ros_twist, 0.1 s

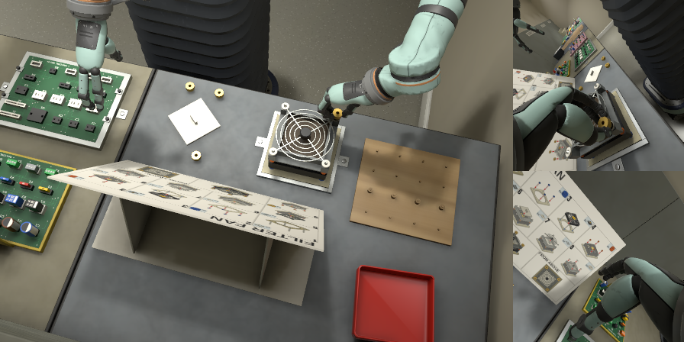R 461 16 245, 0 0 -100, 100 0 0, 81, tips 13 -10 103, 18 89 104, 3 90 105. L 338 406 101, -1 0 -100, -20 98 1, 13, tips 12 -27 104, 20 -52 105, 5 -52 105. Base. Camera 843 374 933, -38 -10 -92, -25 97 0

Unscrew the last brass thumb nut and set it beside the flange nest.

right_twist: {linear: {x: 0.000, y: 0.000, z: 0.000}, angular: {x: 0.00, y: 0.00, z: 0.00}}
right_gripper: {position: 0.081}
right_thumb: {thumb_x: 0.000, thumb_y: 0.000, thumb_z: 0.000}
right_index: {index_x: 0.000, index_y: 0.000, index_z: 0.000}
right_middle: {middle_x: 0.000, middle_y: 0.000, middle_z: 0.000}
left_twist: {linear: {x: 0.000, y: -0.001, z: 0.011}, angular: {x: 0.06, y: -0.06, z: 2.00}}
left_gripper: {position: 0.000}
left_thumb: {thumb_x: 0.012, thumb_y: 0.003, thumb_z: 0.007}
left_index: {index_x: 0.000, index_y: 0.000, index_z: 0.000}
left_middle: {middle_x: 0.000, middle_y: 0.000, middle_z: 0.000}
cmd_vel: {linear: {x: 0.000, y: 0.000}, angular: {z: 0.00}}
